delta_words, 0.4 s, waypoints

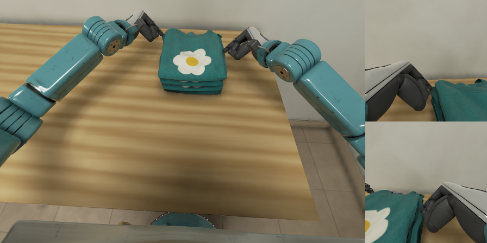R 141 344 466, -63 68 38, 30 -24 92, 0, tips 21 44 80, 17 47 124, 6 43 74. L -78 341 549, 66 68 34, 22 26 -94, 0, tips 21 -44 81, 18 -48 125, 6 -44 74. Base. Camera 1221, 0 86 51, 100 0 0

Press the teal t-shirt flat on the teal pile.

R left 6 down 4 away 1t500501501i500501501m500500500 L right 7 down 6t500499500i500500500m500500501 B500500500
